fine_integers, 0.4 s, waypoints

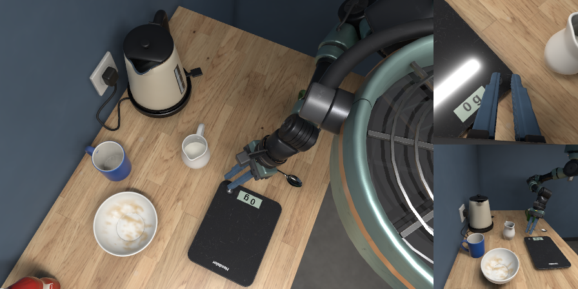R 359 171 65, 39 36 -84, 68 -73 0, 15. Camera 293 417 947, 14 -33 -93, -91 -42 1
35876,17130,6508,-26430,-10352,-7680,1476

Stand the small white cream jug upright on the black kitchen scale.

39487,8934,11868,-22476,-15584,-6631,4376
